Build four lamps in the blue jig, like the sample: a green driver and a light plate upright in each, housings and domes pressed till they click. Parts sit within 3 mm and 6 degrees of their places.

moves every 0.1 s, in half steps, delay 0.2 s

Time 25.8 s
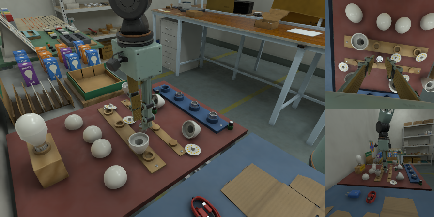C534 R484596376500600501438500579044e557419367

hold
hold
R500512500
R502522501500500500477
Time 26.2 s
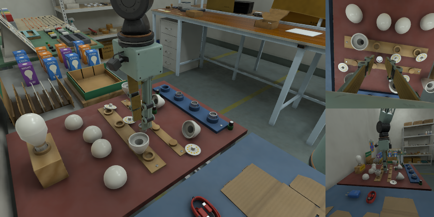C534 R484596376500600500438500578044e557419368

R502522501
R500510500
R500504500
hold
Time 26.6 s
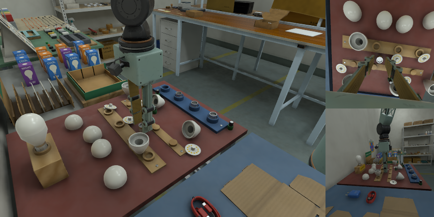C534 R484599376500600500438500578044e555420368

hold
hold
hold
hold
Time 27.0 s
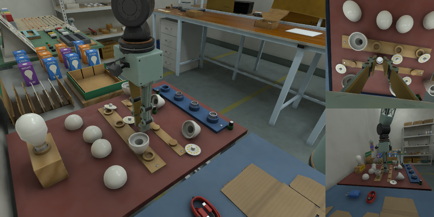C534 R484599376500600500438500578025e555421368

R500500500500500500495
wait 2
R499480502
R502460507
R508440524
R514436544
R521444570
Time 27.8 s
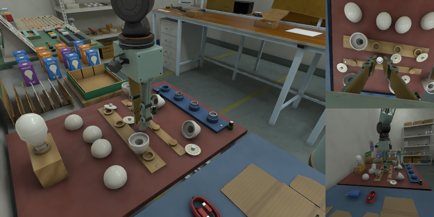C534 R484595376500600500438500578025e557418368

R525458588
R529476600
R529486605
R529494605
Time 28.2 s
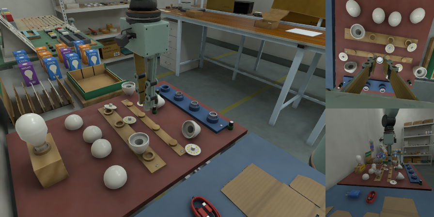C534 R488584390499600499438500578025e566411375

R531498606
R531498606
R529500605
R530508603
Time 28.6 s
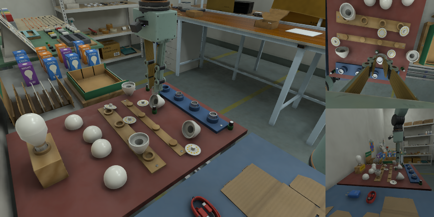C534 R494582411499600498438501578025e571410388

R529518600
R523532581
R515542557
R508540531
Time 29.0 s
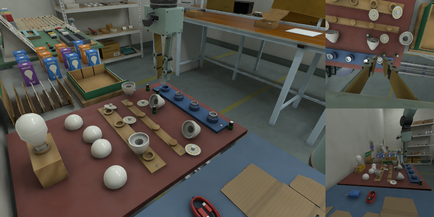C534 R502584436499600498438501578025e574413403

R502530511
R502514501
R501506498
hold
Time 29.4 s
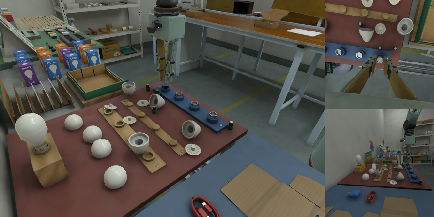C534 R503591441500600499438500579025e571416406

hold
R498508499
R498516499
R498522499
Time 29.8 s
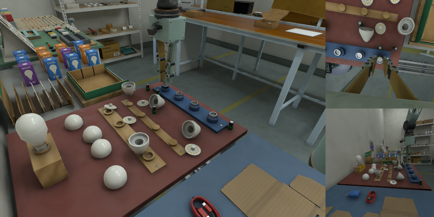C534 R503591441500600500438500578025e571416406

R500520500
R500516500
R500510500500500500510
R500504500500500500509
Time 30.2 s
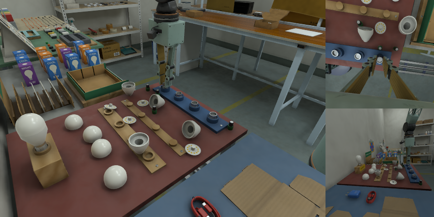C534 R503595441500600500438500578025e569418407

hold
hold
hold
hold
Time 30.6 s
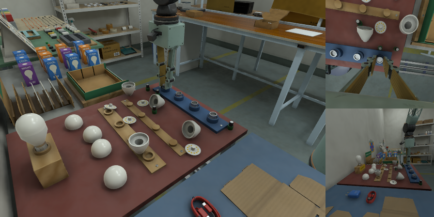C534 R503596441500600500438500578034e568419407

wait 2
R497482501
R490466498500500500540
R466456494500500500540
R438464489500500500540
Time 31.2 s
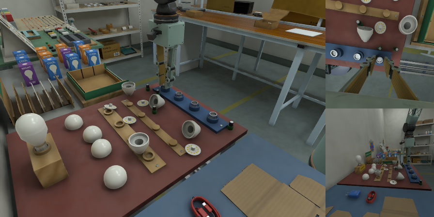C534 R503594441500600500438500578034e569419407

R411476486500500500530
R399486484
R393494483
R396500482
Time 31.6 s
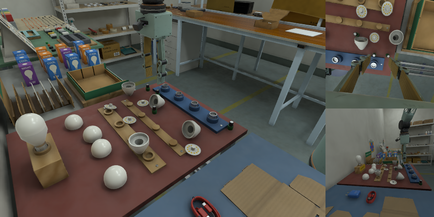C534 R489587439500600500438500579075e567419404

R408506485
R426512487
R453516493
R475518497
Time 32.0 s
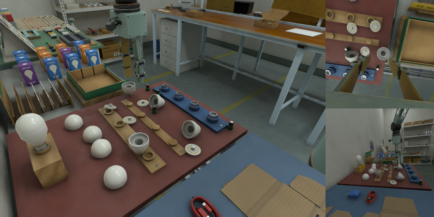C534 R467587436501600500438501579075e553431401

hold
R498504499
hold
hold
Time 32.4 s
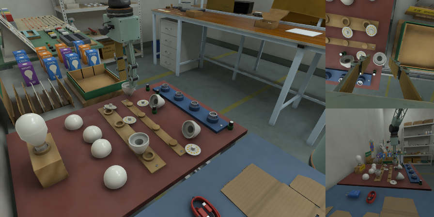C534 R464589435500600500438500578075e551433401

R502514501
R502522501500500500478
R500522500
R500510500
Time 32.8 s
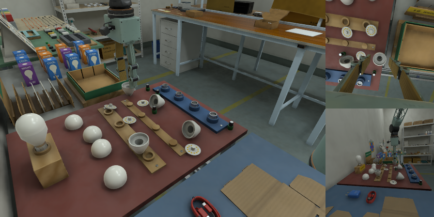C534 R464592435500600500438500578075e551434401

hold
R500502500
hold
hold
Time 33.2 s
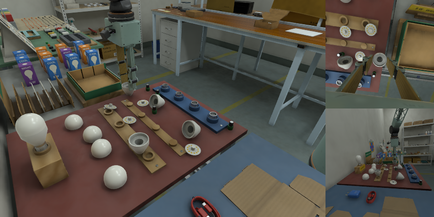C534 R464593435500600500438500578056e550435402

R502484501500500500496
R510466502
R535452504
R562454511
R587464513
R599472516
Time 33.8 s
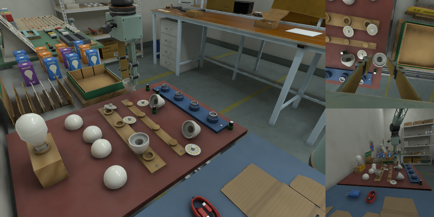C534 R469586436499600500438499578056e557427401

R603480517
R603484517
R592492515
R577500512
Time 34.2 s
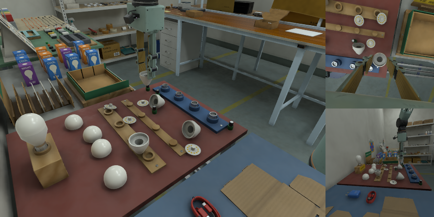C534 R486581438497600500438498578056e568417402

R548510508
R522514504
R506512502
hold
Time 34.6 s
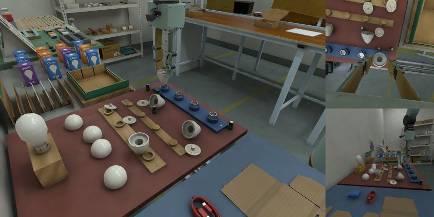C534 R503581441498600500438499579056e576411403

hold
hold
R500506500
R500510500
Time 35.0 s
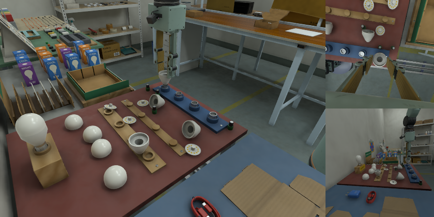C534 R503582441500600500438500578056e576412404

R500514500
R500510500
R500506500
hold
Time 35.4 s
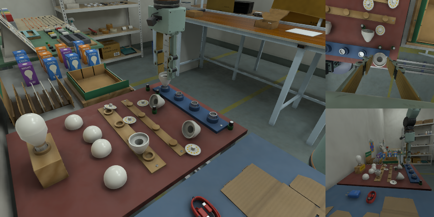C534 R503584441500600500438500578056e575413404

hold
R500502500500500500510
R500500500500500500508
hold
hold
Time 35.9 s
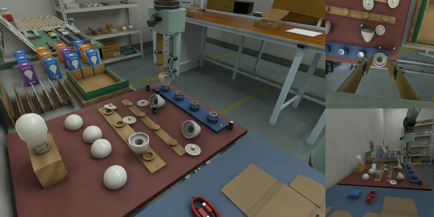C534 R503585441500600500438500578057e575413404

hold
hold
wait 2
R500490500
R498480499500500500479
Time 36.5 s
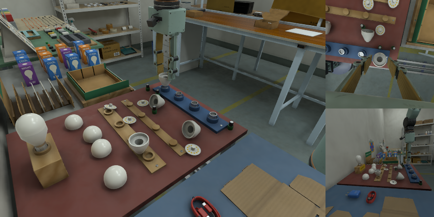C534 R503584441500600500438500578064e575413404

R500482500
R500494500
hold
hold
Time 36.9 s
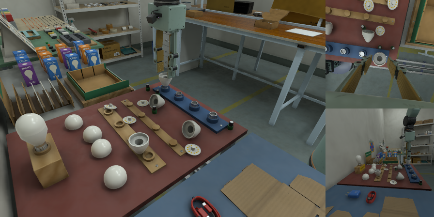C534 R503582441499600500438500578050e576412403

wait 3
R500508500
R500516500
R500520500
R500524500
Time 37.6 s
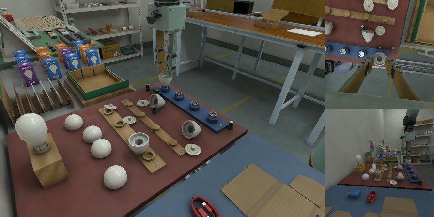C534 R503583441500600500438500578043e575412404

R500528500
R500532500
hold
hold
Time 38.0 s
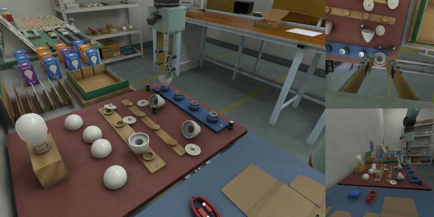C534 R503583441500600500438500578044e575412404

R500514500
R500494496501500498531
R501466481506500489500
R500442460513500482500
R499454429518500475500
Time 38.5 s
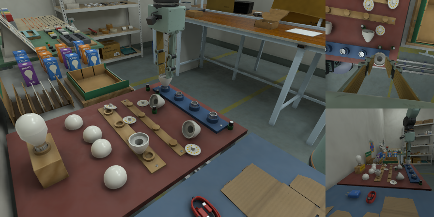C534 R503583441500600500438500578043e575412404

R500486404519500471500
R498512390520500469500
R499516389520500469500
R501518389518500470500
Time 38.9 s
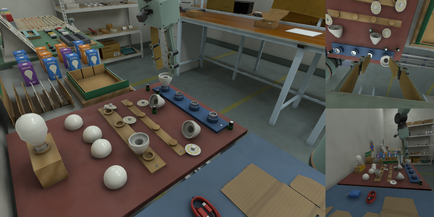C534 R503575428515598510438502579075e571411390

R501520389518502470500
R500520391518502470500
R498520390516500470500
R503520390516500470500
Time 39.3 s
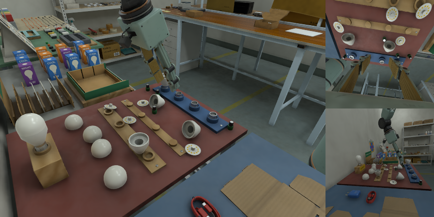C534 R503578405535591523439503579075e557419372

R503520390516502470500
R500520391518502470500
R501520394518502470500
R502520403514502473500
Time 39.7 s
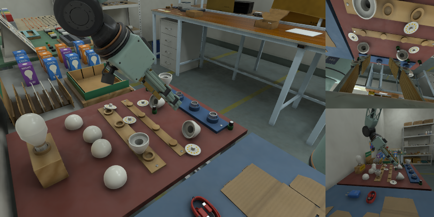C534 R503582379555576535441506580075e540437349

R505518423511502476500
R508516456506502485500
R511514483503502493500
R509506499500502496500
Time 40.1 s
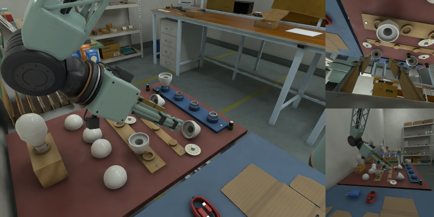C534 R503585362565563542441507581075e532450337

hold
R500502500
hold
R505506504
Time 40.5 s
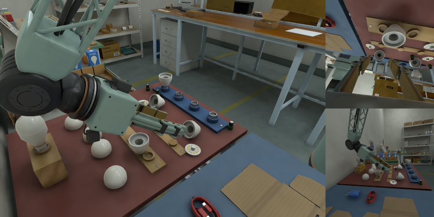C534 R504587359568559543442508581075e530454335

R529526519
R557550536
R566558542
R558550534499500502478
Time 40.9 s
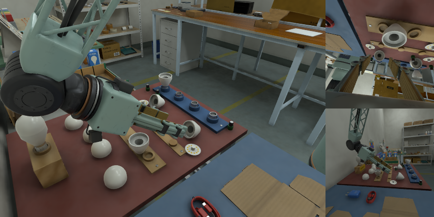C534 R508591362568559543442508581075e530454337

R537532520499500502500
R519514511
R505504504
hold
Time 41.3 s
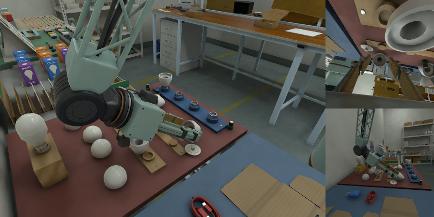C534 R519600368568559543442508581066e529454340

hold
R488488491
R476470485497500503496
R470442484491500514500
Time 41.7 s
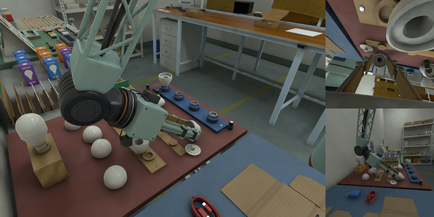C534 R519600369568560542442508581056e530453340

R473420492485500524500
R476406506481502529500
R478406518478502530500
R485414541479502528500
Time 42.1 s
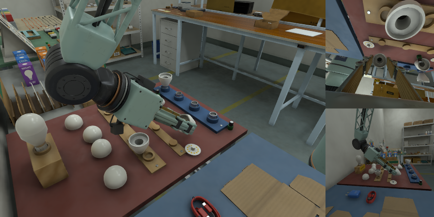C534 R513587366561570538441507580056e542435343

R491422563480500531500
R499442587479500533500
R509460602477500532500
R512476609479500533500
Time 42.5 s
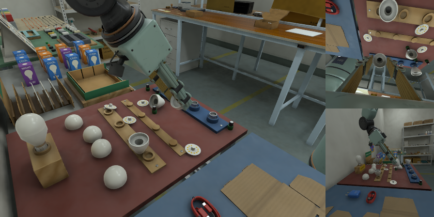C534 R511570376543586526440506580056e563413357

R514482610479500533500
R516488606482500532500
R515498602484500532500
R514514595484500530500
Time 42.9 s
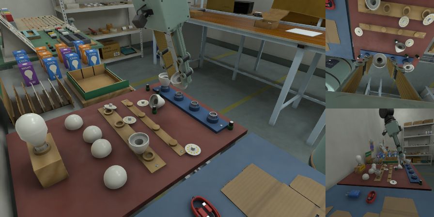C534 R514565399522597510439505579056e581401375

R512536588482500532500
R510560576482500532500
R508572552483500528500
R505572527487500523500
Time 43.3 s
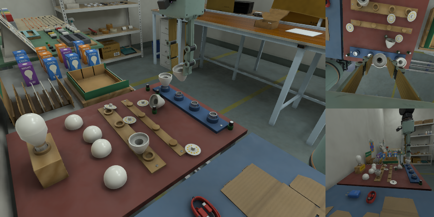C534 R516570418500600496438503579056e590399392

R503554510494500515500
R501534503497500507500
R501514498499500504500
hold
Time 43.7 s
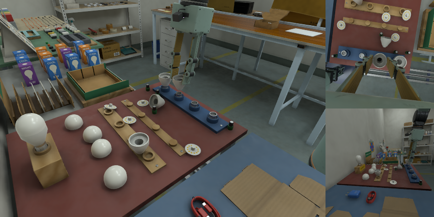C534 R517582424486598488438501578056e589402400

hold
hold
R498506499
R497512497
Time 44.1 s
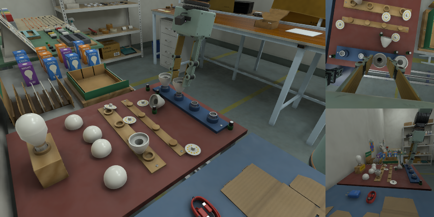C534 R517583424484598487438500578056e588403402

R496514499
R500512500
hold
hold
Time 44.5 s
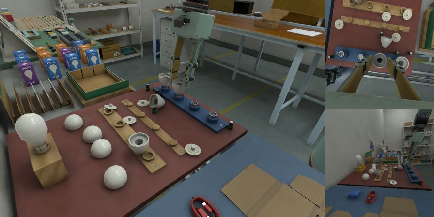C534 R517585424484598487438500578056e587404402

R501500498
hold
hold
hold
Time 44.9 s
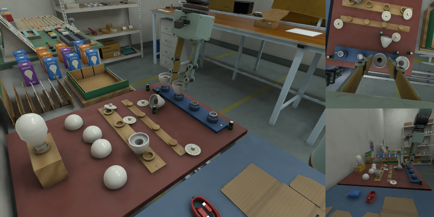C534 R517586424484598487438500578056e586404402

R500500500500500500510
R500500500500502500508
hold
hold
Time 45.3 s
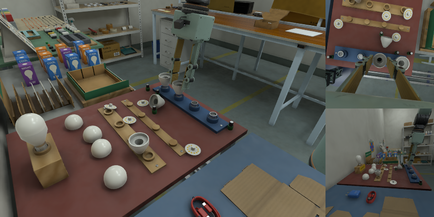C534 R517586424484598487438500579064e586404402

hold
hold
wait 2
R498492499507498492500
R497482497515498482500
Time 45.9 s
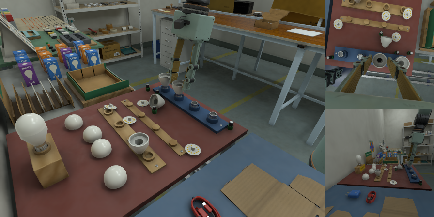C534 R517586423484598487439500579064e586404402

R495476496519500477500
R496478500518502479500
R497488501511500487500
hold
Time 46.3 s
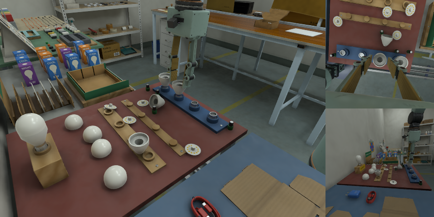C534 R517582423497600498438500579064e584403395

R500500500501500498500
R500500500500500500480
R500500500
hold
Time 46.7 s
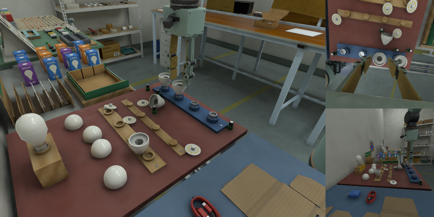C534 R516582423500600500438500579062e583404394

hold
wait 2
R500508500
R500516500
R500520500
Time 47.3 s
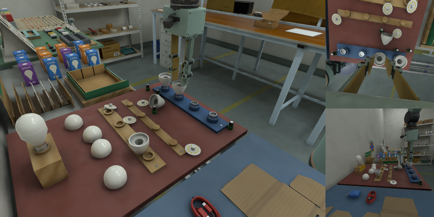C534 R517582423499600500438500579044e583404394

R500522500
R500528500
R500532500500500500497
R500532500500500500508
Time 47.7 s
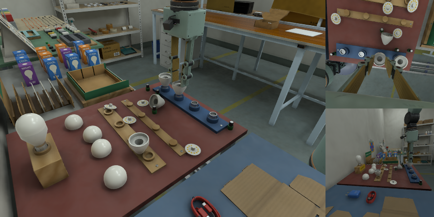C534 R517583423500600500438500579044e582404394

hold
hold
hold
hold
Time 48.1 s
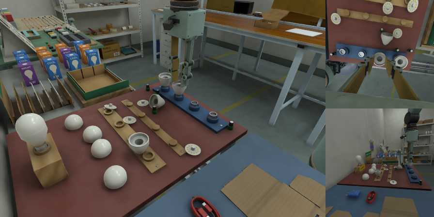C534 R517583423500600500438500579044e582404394

hold
R500514500
R499494497
R491470479500500500490
R482448457500500500532
R470456431
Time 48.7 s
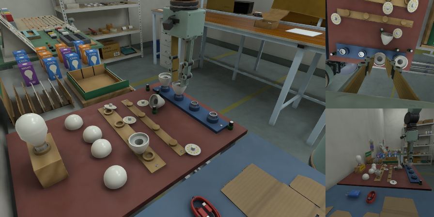C534 R516583423500600500438500579043e582404394

R460478412
R456498402
R456506400
R457510403
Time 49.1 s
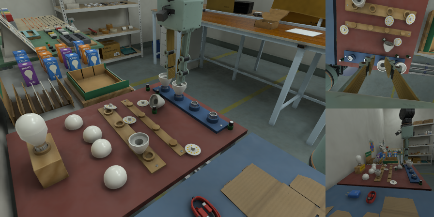C534 R511575410500600500438499579047e584401385

R457512403
R457512403
R457512403
R457514403
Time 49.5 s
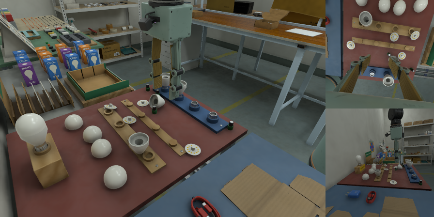C534 R500576387500600501438499579075e576404371

R457514403
R457518403
R458522407
R464532420
